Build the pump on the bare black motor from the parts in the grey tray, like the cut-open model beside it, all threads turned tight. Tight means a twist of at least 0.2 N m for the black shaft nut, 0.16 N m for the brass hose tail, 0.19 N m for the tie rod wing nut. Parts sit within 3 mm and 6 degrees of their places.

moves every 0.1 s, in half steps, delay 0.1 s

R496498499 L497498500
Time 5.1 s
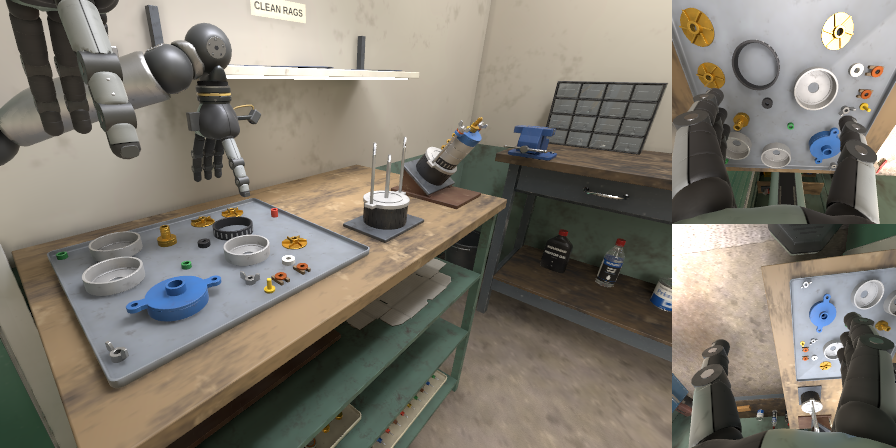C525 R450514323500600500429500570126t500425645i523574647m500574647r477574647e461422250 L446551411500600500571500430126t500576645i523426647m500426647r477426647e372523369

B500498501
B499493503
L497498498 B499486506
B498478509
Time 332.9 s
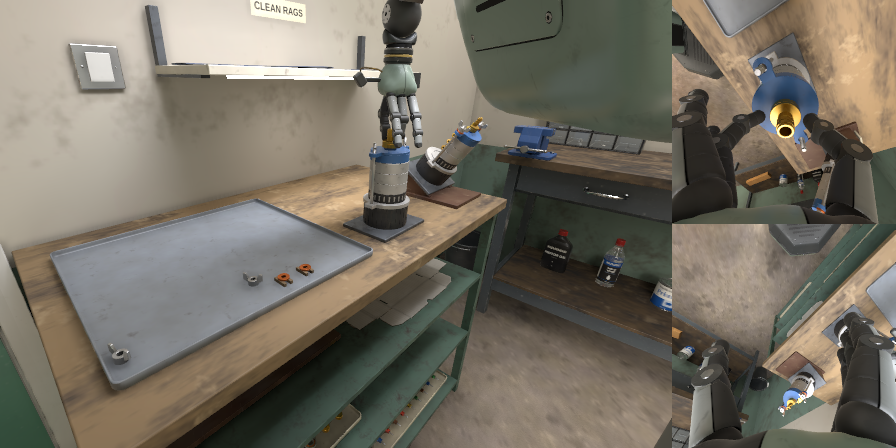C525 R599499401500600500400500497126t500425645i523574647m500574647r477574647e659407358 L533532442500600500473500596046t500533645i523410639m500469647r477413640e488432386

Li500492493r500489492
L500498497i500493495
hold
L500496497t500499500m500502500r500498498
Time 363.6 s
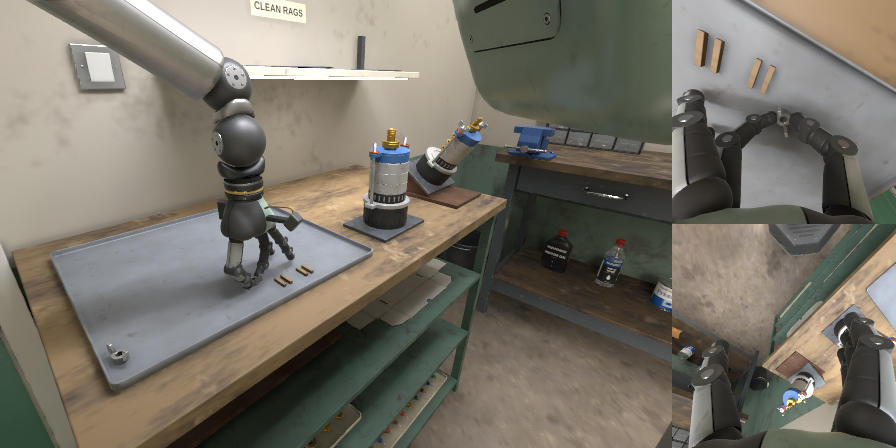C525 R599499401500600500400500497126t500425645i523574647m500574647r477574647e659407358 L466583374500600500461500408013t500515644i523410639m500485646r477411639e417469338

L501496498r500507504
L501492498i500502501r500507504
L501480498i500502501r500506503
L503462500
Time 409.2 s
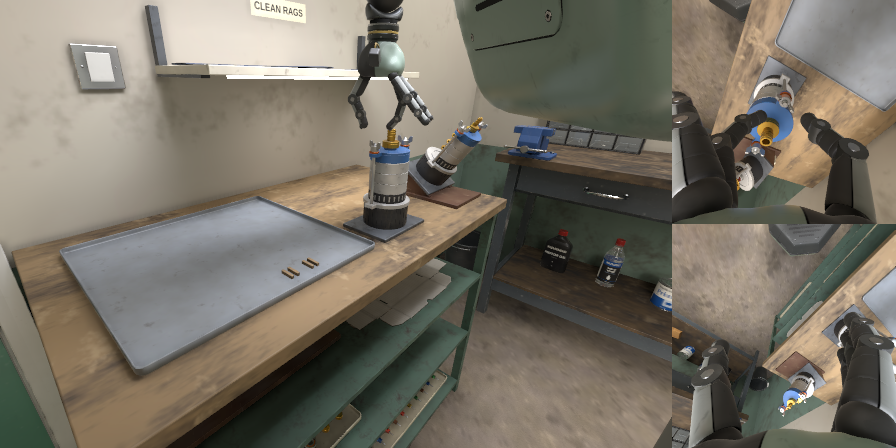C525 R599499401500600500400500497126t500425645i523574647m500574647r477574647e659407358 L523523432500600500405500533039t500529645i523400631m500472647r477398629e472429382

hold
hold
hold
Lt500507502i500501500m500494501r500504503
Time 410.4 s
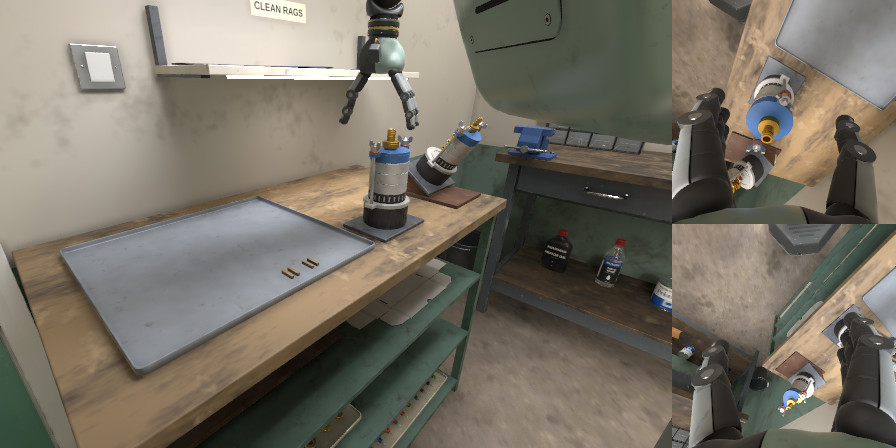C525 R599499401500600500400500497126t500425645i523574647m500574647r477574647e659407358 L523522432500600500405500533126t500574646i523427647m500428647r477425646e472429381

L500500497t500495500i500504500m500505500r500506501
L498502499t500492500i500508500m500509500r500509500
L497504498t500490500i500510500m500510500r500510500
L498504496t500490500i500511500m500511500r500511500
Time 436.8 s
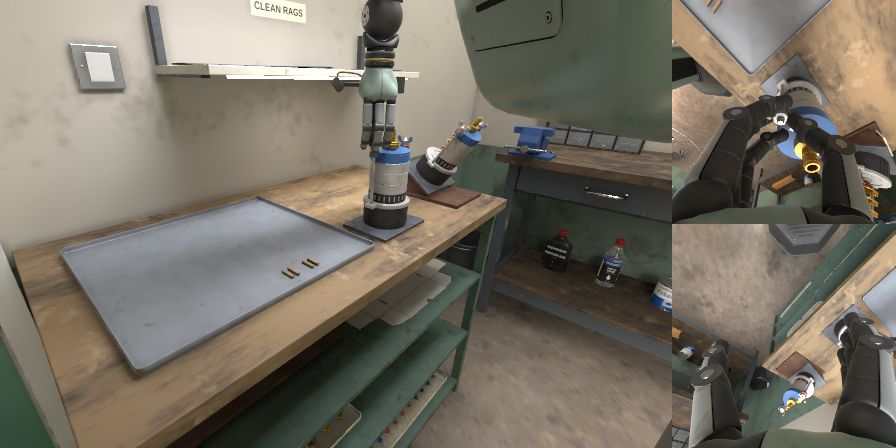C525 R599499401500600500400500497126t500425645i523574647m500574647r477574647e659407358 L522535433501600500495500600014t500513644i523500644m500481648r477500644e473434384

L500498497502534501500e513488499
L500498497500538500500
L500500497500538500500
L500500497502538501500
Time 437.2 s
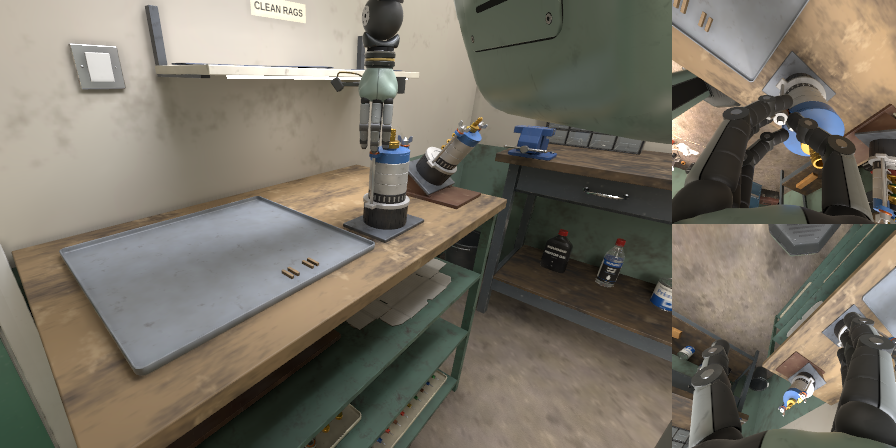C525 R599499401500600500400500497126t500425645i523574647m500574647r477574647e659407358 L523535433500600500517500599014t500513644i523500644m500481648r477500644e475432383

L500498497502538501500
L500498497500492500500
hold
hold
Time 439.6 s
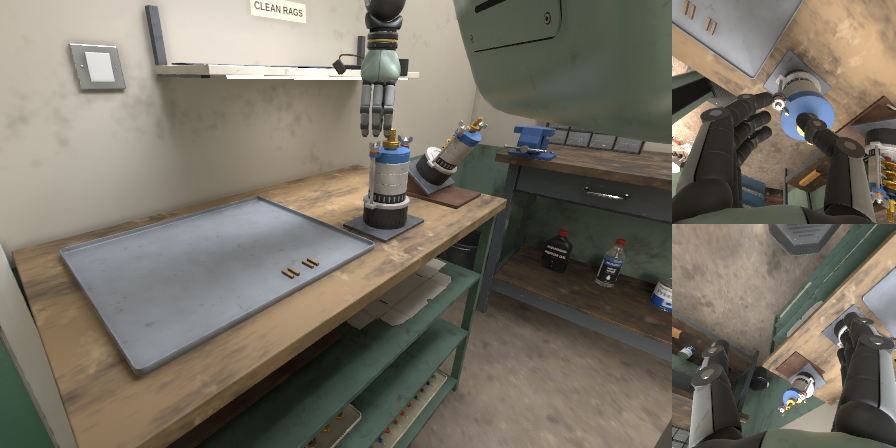C525 R599499401500600500400500497126t500425645i523574647m500574647r477574647e659407358 L524525434500600500510500599029t500524645i523479647m500477646r477479647e475428382

L536486532500400500500e550520520
L538498534500398500500e554528521
L536500532500396500500e561522518
L536498532500398500500e564516513
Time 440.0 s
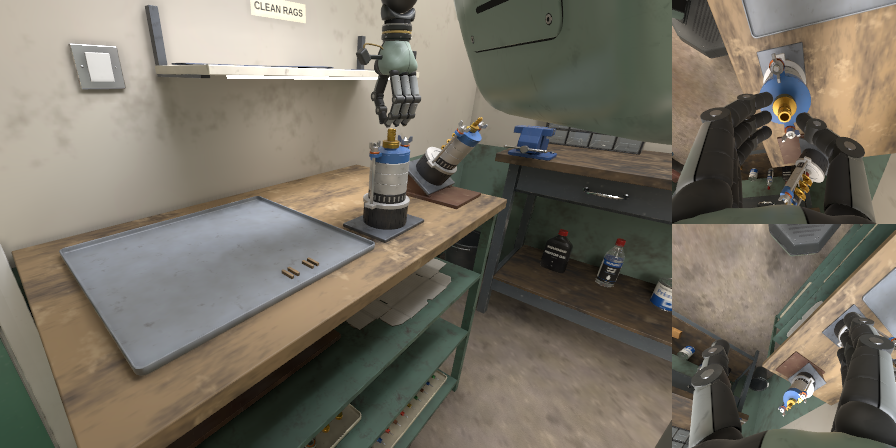C525 R599499401500600500400500497126t500425645i523574647m500574647r477574647e659407358 L532522442500600500440500580028t500523645i523479647m500478646r477479647e484431385

L535498534502398501500e565522511
L533504530502398501500e567530513
L531512529502402501500e569532509
L526522526500422500500
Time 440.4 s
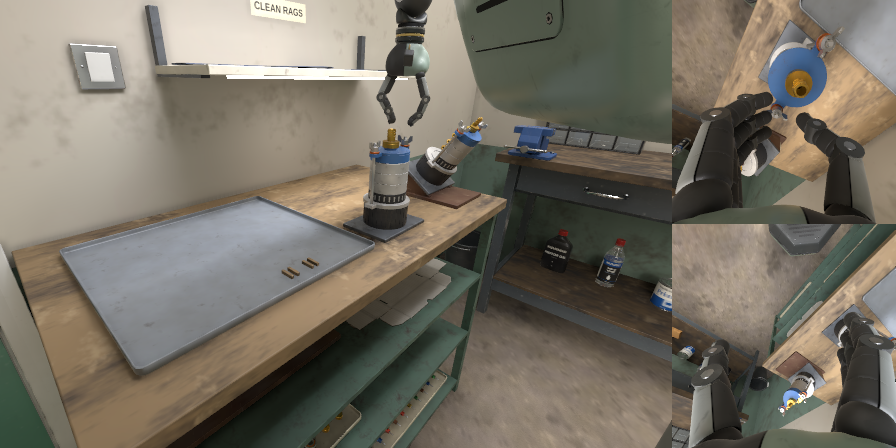C525 R599499401500600500400500497126t500425645i523574647m500574647r477574647e659407358 L540523449500600500401500515028t500523645i523479647m500478646r477479647e498435387

L519528518501442498500
L507520507503468500500
hold
hold
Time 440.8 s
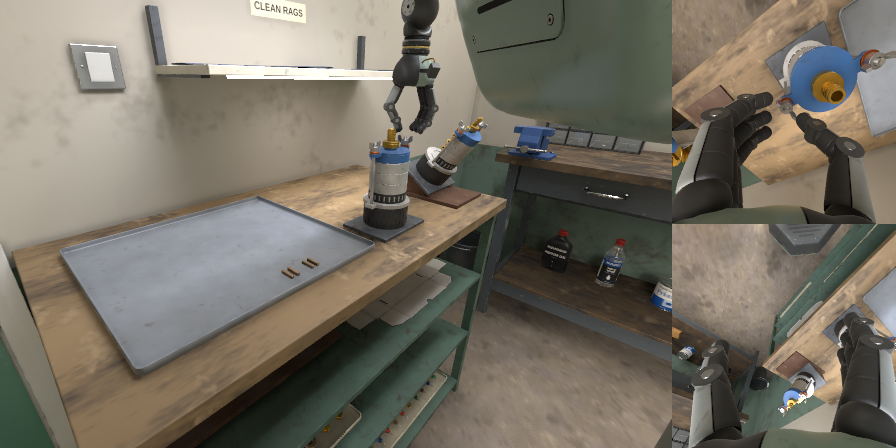C525 R600499402500600500400500497126t500425645i523574647m500574647r477574647e659407358 L544528453500600500402500479028t500523645i523479647m500478646r477479647e506442389

hold
L498498496500500500500
hold
L498506496
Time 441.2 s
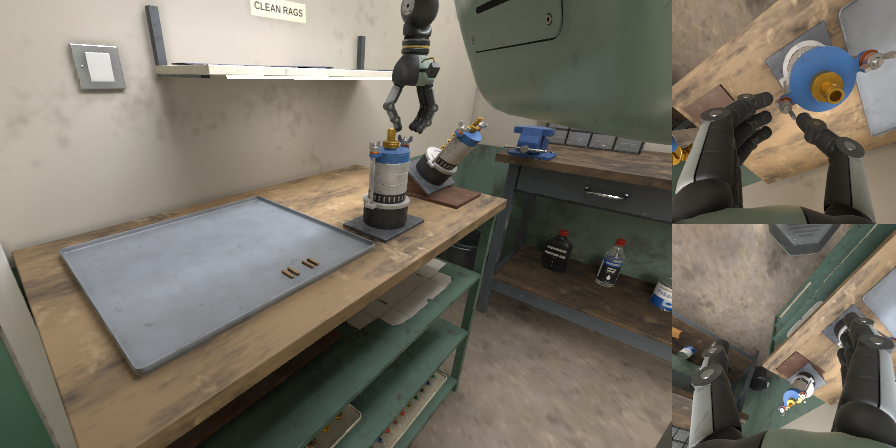C525 R599499401500600500400500497126t500425645i523574647m500574647r477574647e659407358 L543528453500600501402500479028t500523645i523479647m500478646r477479647e506442389

L495520497498498499500
L495530497
L496530495
L496522495
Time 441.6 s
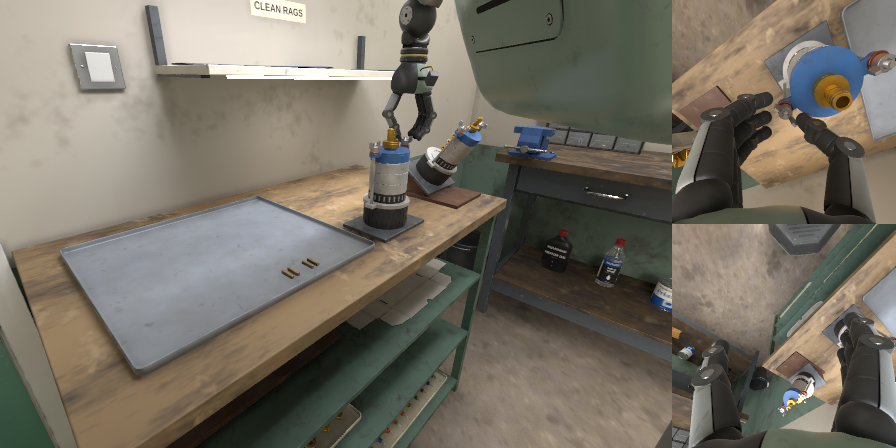C525 R599499401500600500400500497126t500425645i523574647m500574647r477574647e659407358 L543533453500600499402500478028t500523645i523479647m500478646r477479647e507444389

L498510496
hold
hold
hold
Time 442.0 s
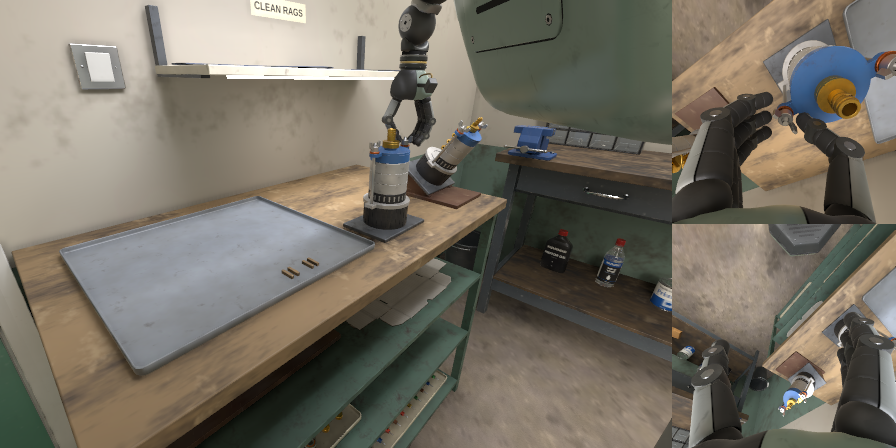C525 R599499401500600500400500497126t500425645i523574647m500574647r477574647e659407358 L543535453500600500402500478028t500523645i523479647m500478646r477479647e506446390

hold
hold
L495498494
hold
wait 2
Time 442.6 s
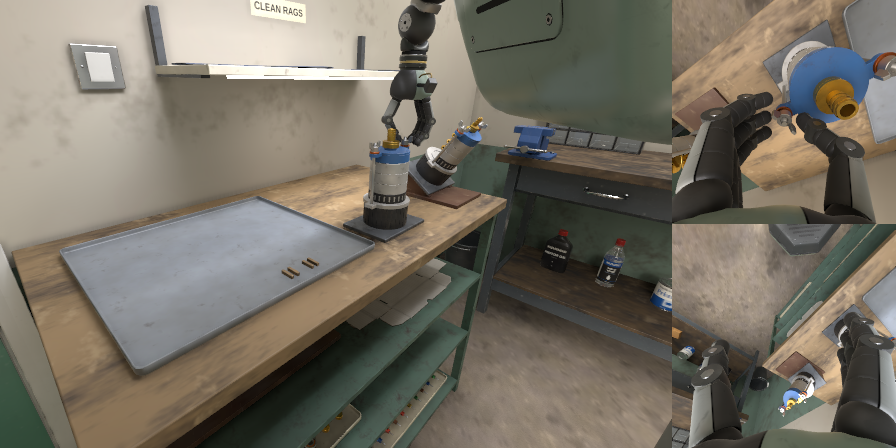C525 R599499401500600500400500497126t500425645i523574647m500574647r477574647e659407358 L543535453500600500402500478028t500523645i523479647m500478646r477479647e505446390

Lt500497500i500504500m500503500r500503500
Lt500495500i500506500m500504500r500505500
Lm500505500
Lt500495500i500506500m500505500r500505500
Lt500495500i500506500m500505500r500505500
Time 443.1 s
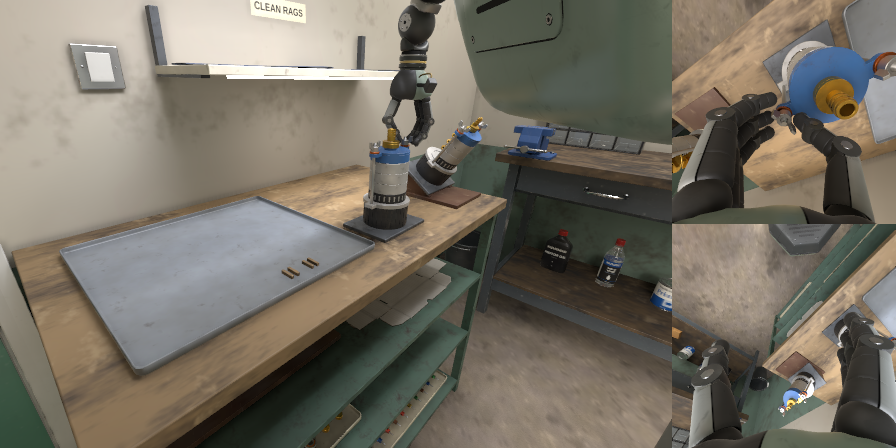C525 R599499401500600500400500497126t500425645i523574647m500574647r477574647e659407358 L543535453500600500402500478020t500519645i523484647m500482646r477483647e505446390

Lt500495500i500506500m500505500r500505500
Lt500501500i500506500m500502500r500505500
Lt500501500i500506500m500499500r500505500
Li500506500r500505500
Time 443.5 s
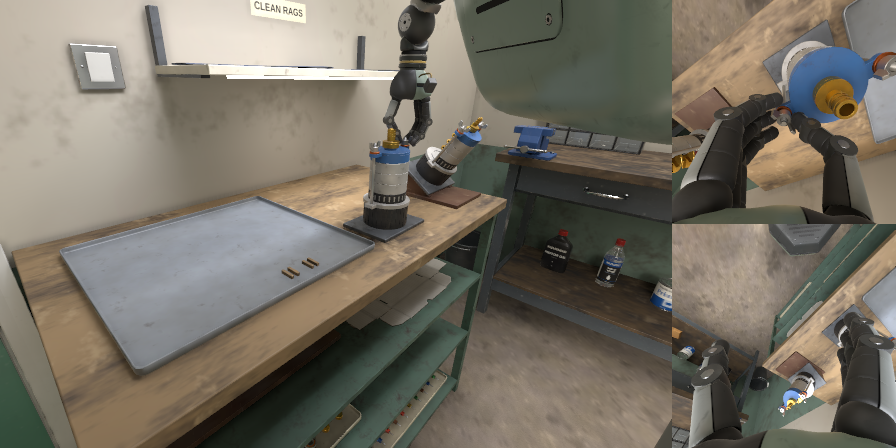C525 R599499401500600500400500497126t500425645i523574647m500574647r477574647e659407358 L543535453500600500402500478016t500518645i523490647m500484647r477488647e505446390

Lr500505500
Lr500505500
Lt500496499i500502499m500502499r500501499
Lt500490497i500505498m500506499r500503499
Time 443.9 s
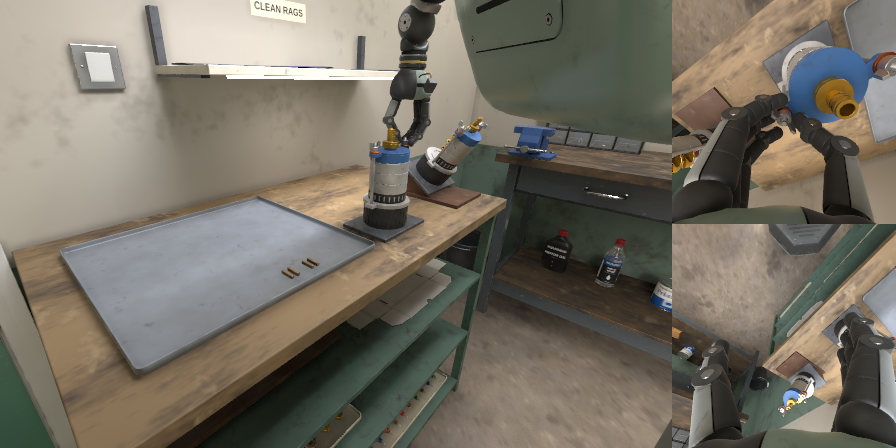C525 R599499401500600500400500497126t500425645i523574647m500574647r477574647e659407358 L543535453500600500402500478017t500518645i523495647m500483647r477494647e505446390

Lt500485494i500507496m500508497r500505497
Lt500487495i500506497
Lt500488495m500509497
Lt500488495i500502499m500510497r500502499
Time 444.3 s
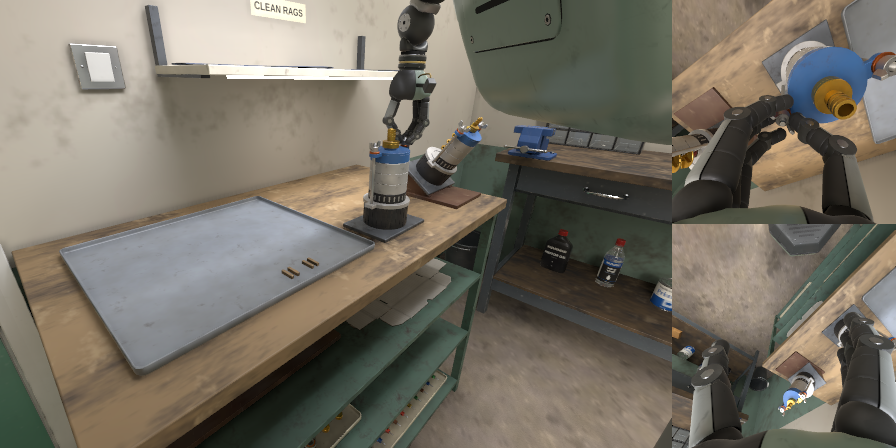C525 R599499401500600500400500497126t500425645i523574647m500574647r477574647e659407358 L542535453500600500402500478013t500515644i523501644m500484647r477498644e505446390

hold
Lt500488495i500502500m500511497
Lr500501500
L498498496500506500500m500511496
L495498497500516500500r500501500
L493498495500534500500t500488495m500512496r500501500
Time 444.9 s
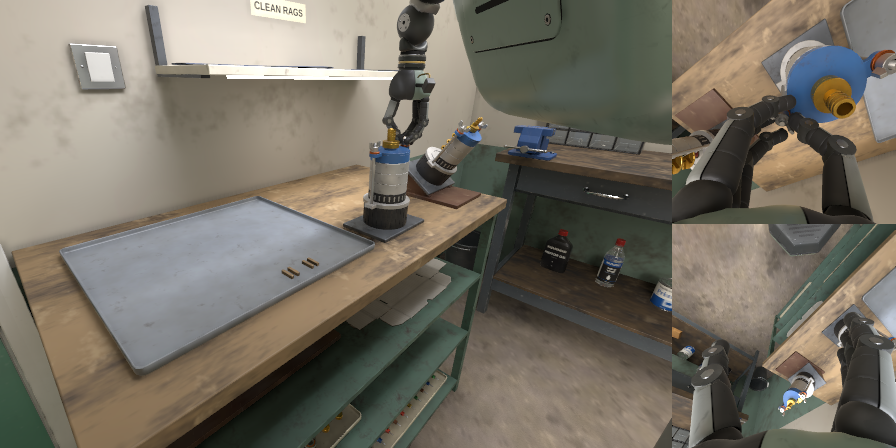C525 R599499401500600500400500497126t500425645i523574647m500574647r477574647e659407358 L542535453500600500402500482013t500514644i523503644m500483647r477499644e505446390

L495498497500554500500m500513496
L495498497500576500500
L498498496500592500500
L498498496500602500500
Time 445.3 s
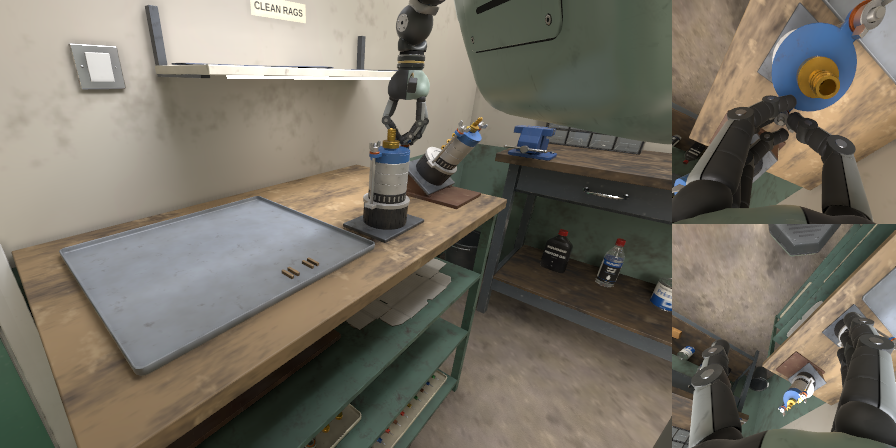C525 R599499401500600500400500497126t500425645i523574647m500574647r477574647e659407358 L542535453500600500404500528013t500513644i523504643m500482647r477500644e505444389

L500498497500602500500e511498498
L499498494500590500500e509510501
L499498494500562500500
L499498494500542500500
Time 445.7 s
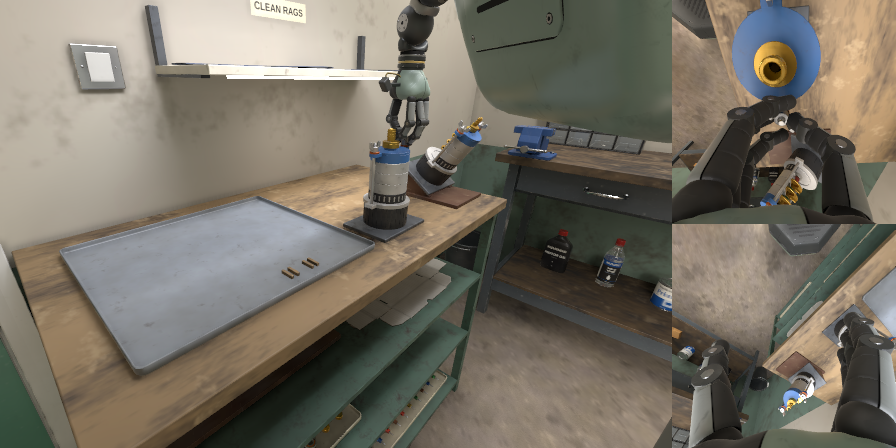C525 R599499401500600500400500497126t500425645i523574647m500574647r477574647e659407358 L542535454500600500442500582013t500513644i523504643m500482647r477500644e506442389

L497498493500536500500
L497498493500536500500e506510502
L497498493500536500500
L497498493500536500500
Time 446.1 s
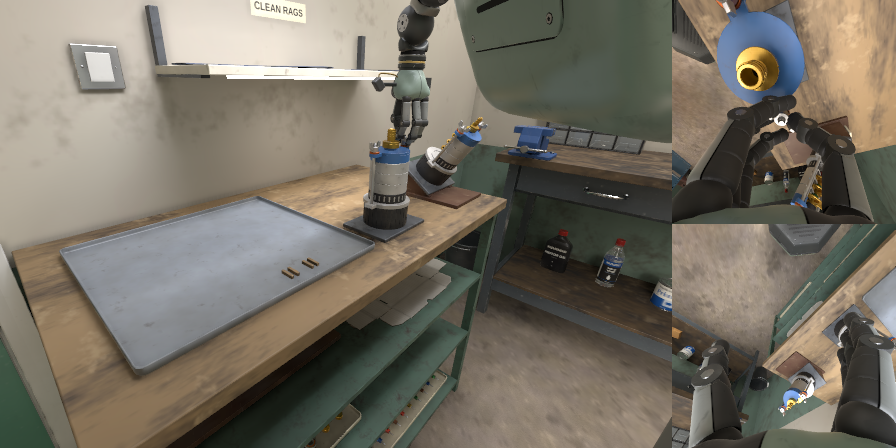C525 R599499401500600500400500497126t500425645i523574647m500574647r477574647e659407358 L542535454500600500466500594013t500513644i523504643m500482647r477500644e507442389

L497498493500536500500e509510501
L497498493500536500500
L497498493500536500500
L497498493500536500500t500487494i500501500m500512496r500501500
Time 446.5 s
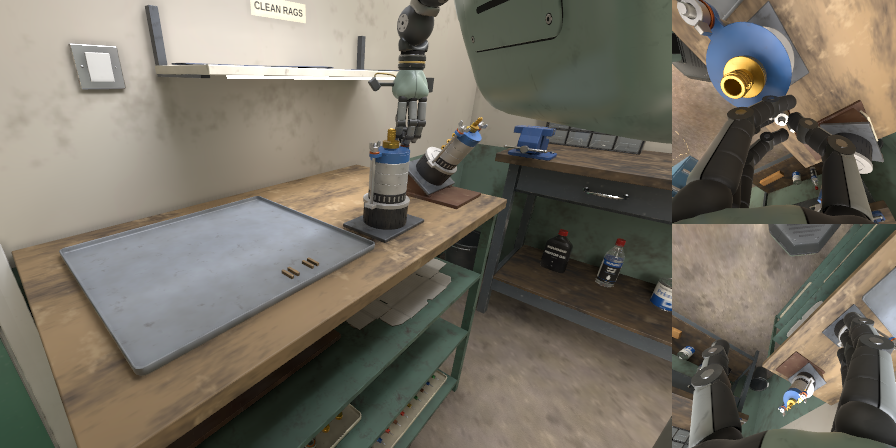C525 R599499401500600500400500497126t500425645i523574647m500574647r477574647e659407358 L542535454500600500490500600013t500513644i523504643m500483648r477500644e507442389

L499498494500538500500e507508500
L497498493500538500500
L497498493500536500500
L497498493500536500500e506510502
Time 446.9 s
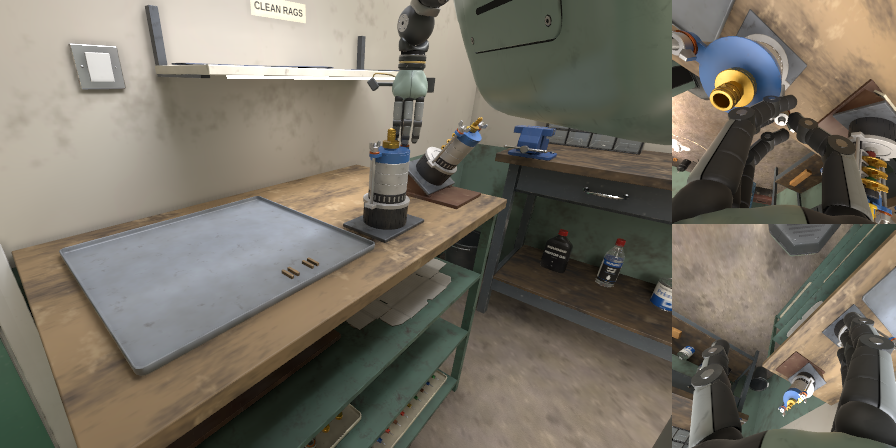C525 R599499401500600500400500497126t500425645i523574647m500574647r477574647e659407358 L543535454500600500516500599013t500513644i523504644m500482648r477501644e507442389

L497498493500538500500
L497498493500536500500
L497498493500536500500
L498498496500496500500
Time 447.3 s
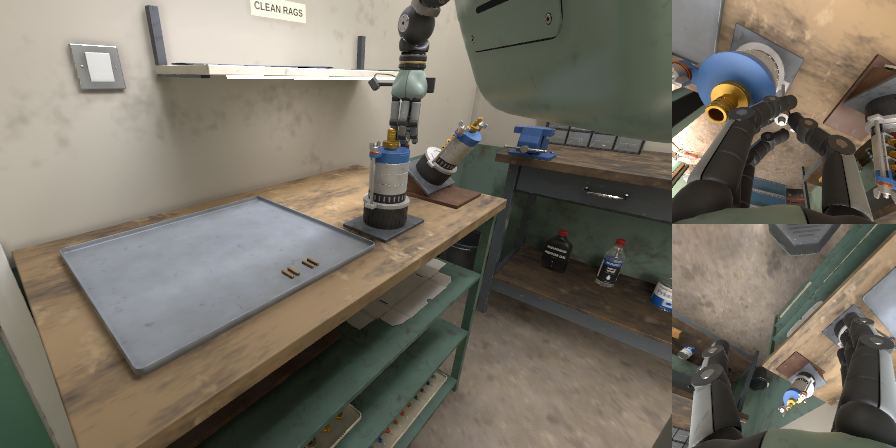C525 R599499401500600500400500497126t500425645i523574647m500574647r477574647e659407358 L543535454500600500541500591013t500513644i523505643m500482648r477501644e507441389

hold
hold
hold
hold
L497498493501514498500
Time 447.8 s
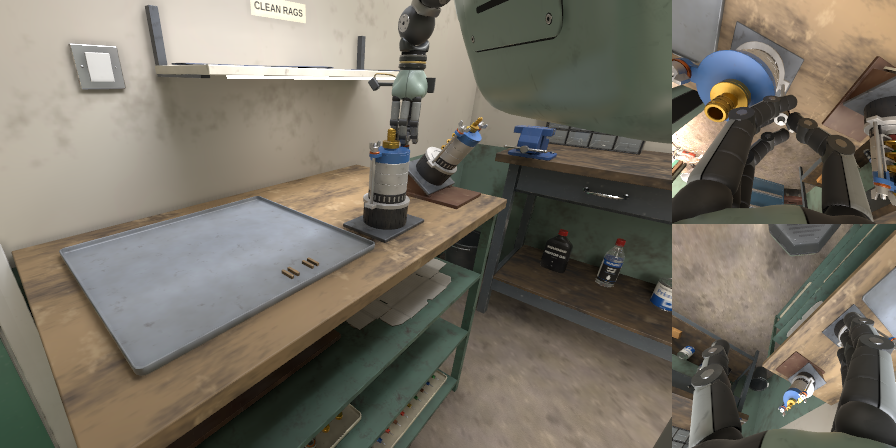C525 R599499401500600500400500497126t500425645i523574647m500574647r477574647e659407358 L543535454500600499536501593013t500513644i523505643m500482648r477501644e508442389

L499498494503526500500e503508502
L499498494502520501500
hold
hold
